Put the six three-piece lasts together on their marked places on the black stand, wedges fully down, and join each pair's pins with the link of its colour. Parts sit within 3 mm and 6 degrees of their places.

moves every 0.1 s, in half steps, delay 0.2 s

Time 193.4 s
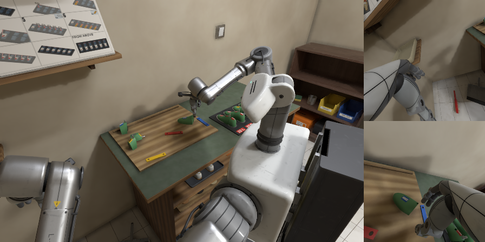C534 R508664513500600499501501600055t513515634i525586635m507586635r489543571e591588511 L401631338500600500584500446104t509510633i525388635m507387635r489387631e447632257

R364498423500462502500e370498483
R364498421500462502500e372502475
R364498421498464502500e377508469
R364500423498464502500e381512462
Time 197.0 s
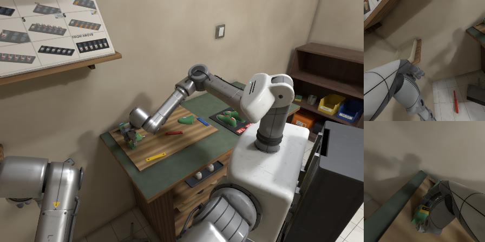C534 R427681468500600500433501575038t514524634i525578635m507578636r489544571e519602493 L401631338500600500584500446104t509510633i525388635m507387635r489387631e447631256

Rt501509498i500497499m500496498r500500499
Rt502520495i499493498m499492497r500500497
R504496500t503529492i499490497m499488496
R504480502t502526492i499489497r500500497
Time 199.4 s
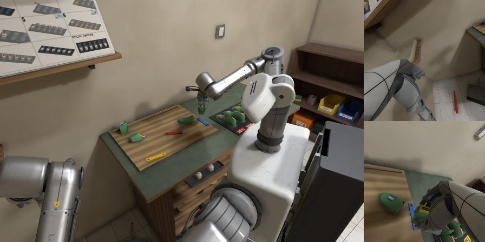C534 R526657518499600500514500599033t515526634i526575635m507575635r489547560e610588506 L401631338500600500584500446104t509510633i525388635m507387635r489387631e447632256

R635500567502534498500t502526492
R635498567502534498500t502526492
R635498567500534498500t502526492
R635500567500534498500t502526492e561518454
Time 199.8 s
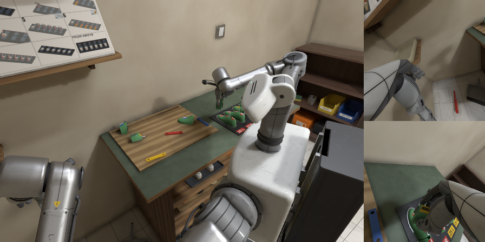C534 R553657532499600500538501593033t515526634i526575635m507575635r489547560e632592497 L401630338500600500584500446104t509510633i525388635m507387635r489387631e447632257

R635502567502536498500t502526492e551518458
R635506565502534498500t502526492e540512463
R633510565502534498500t502526492e534508468
R629516561502532498500t502526492
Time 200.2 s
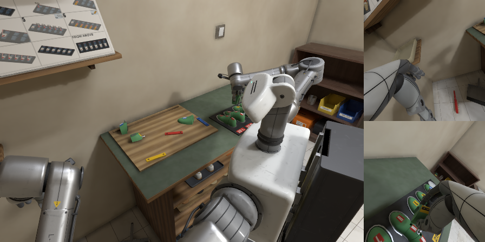C534 R581658546499600499559501581033t515526634i526575635m507575635r489547560e646596486 L401630338500600500584500446104t509510633i525388635m507387635r489387631e447632257

R616522554502530498500t502526492
R583526538502522498500t502526492
R548524523502512498500t502526492i498487497
R521514509t502526492
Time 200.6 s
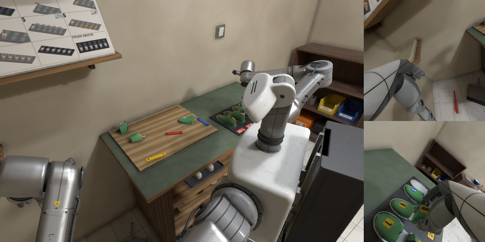C534 R606661558500600499576501565033t515526634i526575635m507575635r489547560e651597481 L401630338500600500584500446104t509510633i525388635m507387635r489387631e447632257

Rt502526492
R504498498502500500500t502526492
R502498498t501526492m500488496
Rt501526492
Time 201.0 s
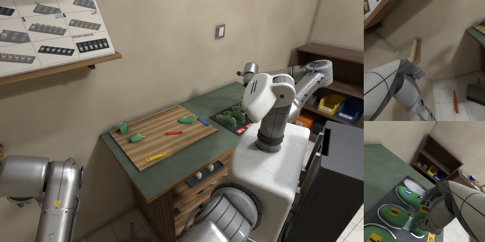C534 R613665562500600499579500561033t515526634i525575635m507575635r489547560e651596481 L401630338500600500584500446104t509510633i525388635m507387635r489387631e447632257

R502500498t501526492
R502502496502502502500t501526492
R504506494502502504500t501526492
R504508494t501526492
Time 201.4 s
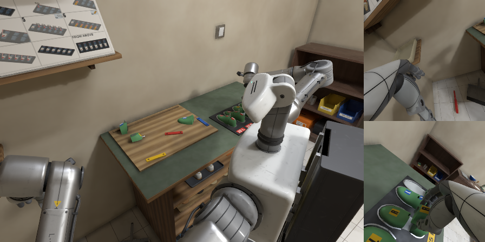C534 R613665562500600500579500561033t515526634i525575635m507575635r489547560e652596480 L401630338500600500584500446104t509510633i525388635m507387635r489387631e447632257

R504510496t501526492
R500512498t501526492
R498516500t501526492
R498522502t501526492
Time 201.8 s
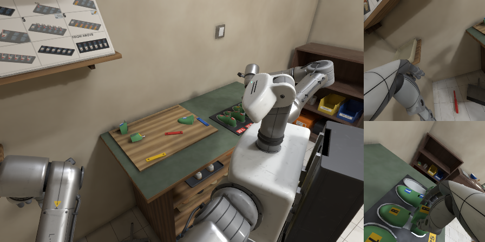C534 R613667561499600501580501560033t515526634i525575635m507575635r489547560e652596480 L401630338500600500584500446104t509510633i525388635m507387635r489387631e447632257

R500528500t501526492
R502534500t501526492e495504508
R502536498t501526492
R500536500500498502500t501526492
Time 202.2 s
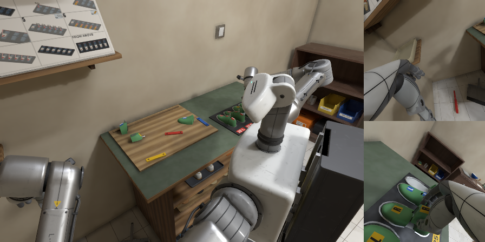C534 R613672561499600501580501560033t515526634i525575635m507575635r489547560e651596481 L401630338500600500584500446104t509510633i525388635m507387635r489387631e447632257

R502530498t501526492
R502522498500498500500t501526492
R502514498t501526492
R502508498t501526492
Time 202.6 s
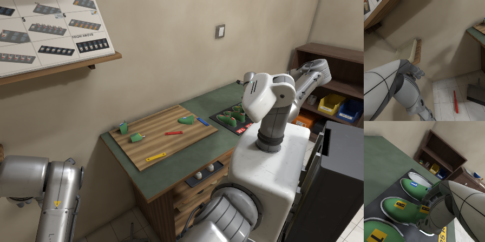C534 R613680561498600500579501561033t515526634i525575635m507575635r489547560e649596483 L401630338500600500584500446104t509510633i525388635m507387635r489387631e447632257

R500504498t501526492
Rt501526492
Rt501526492
Rt501526492
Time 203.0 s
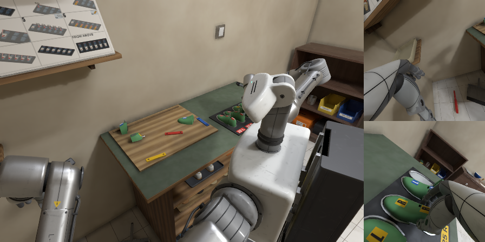C534 R613682561499600501579501562033t515526634i525575635m507575635r489547560e649596484 L401630338500600500584500446104t509510633i525388635m507387635r489387631e447632257

Rt500519495i499490498m500491497
Rt500507499i500497499m500497499
R502504500t500499500i500501500m500501500
R502502500
R502498500i500501500m500501500
R500480498t500500499i500501500m500501500
R498458496t500498500i500503500m500503500
R479430491500496500500t499494500i500506500m500506500r500499503
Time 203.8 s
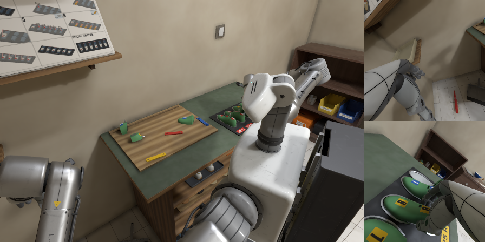C534 R613682561499600500579501562037t514524634i526577636m507577635r489547560e648596484 L401631338500600500584500446104t509510633i525388635m507387635r489387631e447632257

R453414483500492500500t499491500i500509500m500509500r500497506e508506493
R414424472500486500500t498490500i500510500m500510500r500497507e489504513
R383448462500480500500t499492500i500508500m500508500r500498507e472500530
R365472457500476498500r500499505
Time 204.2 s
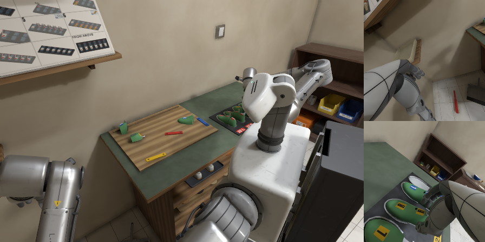C534 R608670560498600501577501564048t513519634i526583636m507583635r489546563e651596481 L401630338500600500584500446104t509510633i525388635m507387635r489387631e447632257

R361486456498476498500
R360496454498476500500r500500502
R360498452498476500500
R360500452498476500500
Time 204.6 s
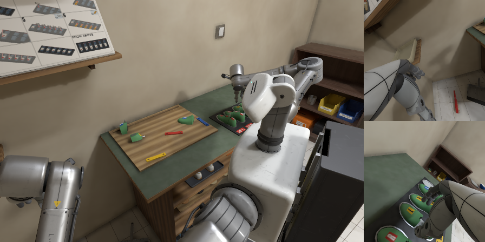C534 R582663552499600501567500575063t512511634i526591636m507591635r489543570e643595489 L401630338500600500584500446104t509510633i525388635m507387635r489387631e447632257

R360498454498476500500
R363500456500476502500
R363502456500476502500e389482544
R364506453500476500500e380482539
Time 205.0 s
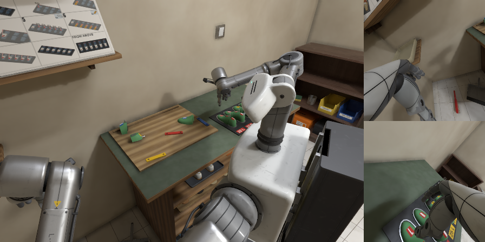C534 R553663543500600500553500585063t512511634i526591636m507591635r489543571e625592501 L401630338500600500584500446104t509510633i525388635m507387635r489387631e447632257

R365506455500478500500e376484531
R371514457498478500500e377494525
R383520462498480502500e387500516
R418528472500486502500
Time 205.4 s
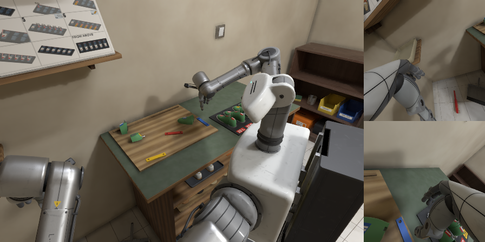C534 R524664533500600501538499592063t512511634i526591636m507591635r489543571e600588509 L401631338500600500584500446104t509510633i525388635m507387635r489387631e447632257

R455528483500492502500
R485516493500496502500
hold
hold
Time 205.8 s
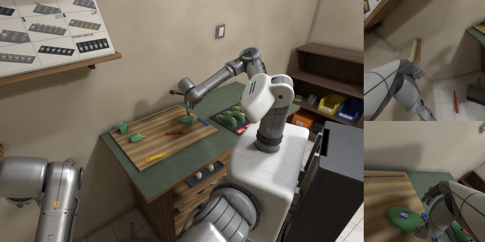C534 R505669527501600500528500596063t512511634i526591636m507591635r489543571e582589512 L401631338500600500584500446104t509510633i525388635m507387635r489387631e447632257

hold
R502524500
R502548500
R502558502
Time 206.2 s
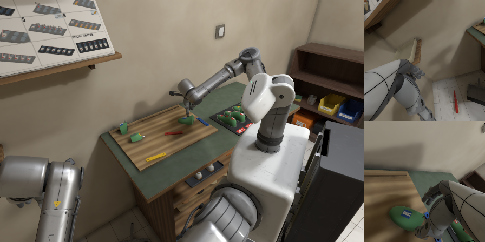C534 R505670527500600500528500596063t512511634i526591636m507591635r489543571e582589512 L401630338500600500584500446104t509510633i525388635m507387635r489387631e447632256

R502550500
R502538500
R504528500
R502514498
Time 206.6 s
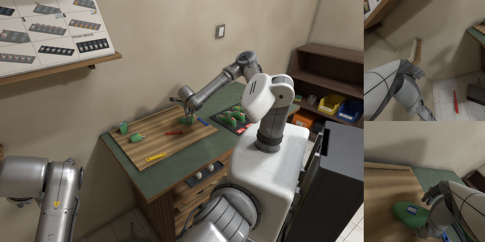C534 R505680527500600500528500596063t512511634i526591636m507591635r489543571e579594513 L401631338500600500584500446104t509510633i525388635m507387635r489387631e447632256

R502506498
Re492494499
R502498500
hold
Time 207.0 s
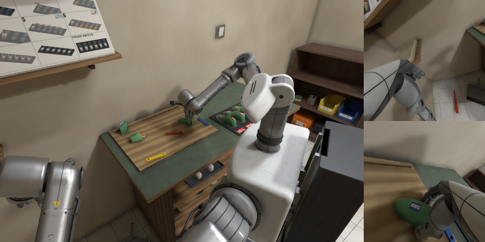C534 R505684527500600500528500596063t512511634i526591636m507591635r489543571e578596514 L401630338500600500584500446104t509510633i525388635m507387635r489387631e447632256

Rt500502500i500498500m499498500
Rt501505500i500495500m499495500
Rm500495500
Rt501505500i500495500m500495500
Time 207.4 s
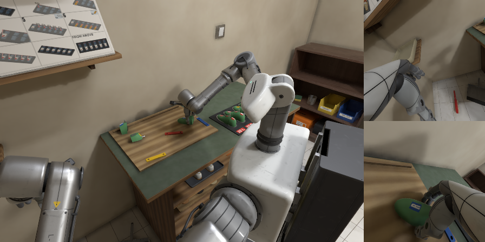C534 R505684527500600500528500596062t512512634i526590636m507590635r489543571e578595513 L401631338500600500584500446104t509510633i525388635m507387635r489387631e447632256

Rt501504500i500495500m500495500
Ri500495500m500495500
Rt500499500i500495500m500499500
Rt500505499i500498499m500498499
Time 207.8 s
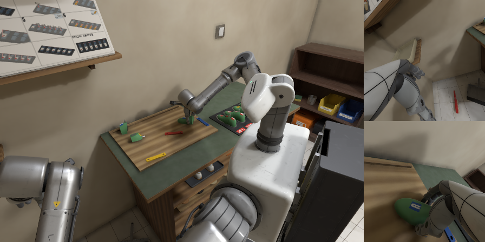C534 R505684527500600500528500596051t513516634i526584636m507584636r489543571e578595513 L401631338500600500584500446104t509510633i525388635m507387635r489387631e447632256

Rt501516498i499494499m500493498r500500497
Rt502527495i499490498m500489497
R502494500t502527495i499488498m500488497r500500497
R502478500t502527495i499486498m499486497r500500497
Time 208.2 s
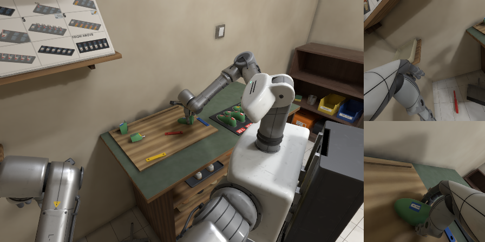C534 R505684527500600500528500596049t513517634i526582635m507583635r489543570e578595513 L401631338500600500584500446104t509510633i525388635m507387635r489387631e447632256

R506456502t502526495r500500497
R527428510500502500500t502526494r500500497
R554412524500506500500t502526494r500501497
R589422544500512500500t502527494m500487496r500501497
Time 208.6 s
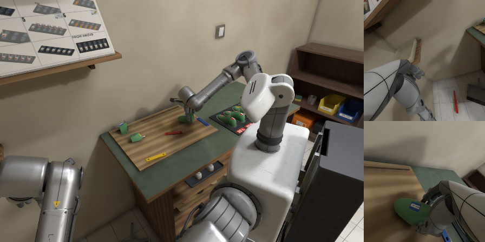C534 R506679528500600500528500596047t513518634i526582635m506582635r489543566e580593513 L401631338500600500584500446104t509510633i525388635m507387635r489387631e447632256

R616444558500516500500t502527494r500501497
R633466565500518500500t502527494r500501497
R637478567500520500500t502527494
R639486566500520500500t502527494r500501499
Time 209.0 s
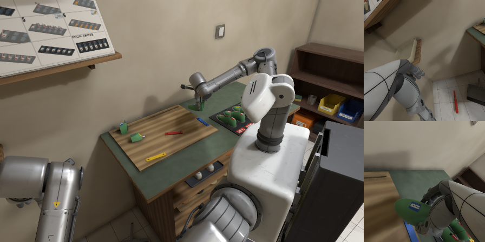C534 R525664537500600500536500593047t513518634i526582636m507582635r489545562e599589510 L401630338500600500584500446104t509510633i525388635m507387635r489387631e447632256

R639490566500520500500t502527494r500502499
R639494564500520498500t502527494
R637498565502520498500t502527494
R637498565502518500500t502527494
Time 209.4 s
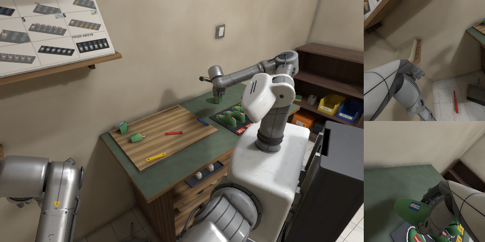C534 R554662551499600499549501587047t513518634i526582636m507582635r489547560e623592502 L401630338500600500584500446104t509510633i525388635m507387635r489387631e447632256

R637498565502518500500t502527494e556514464
R637496565502520498500t502527494e546514469
R635498567502520500500t502527494e536512473
R637502567502518500500t502527494
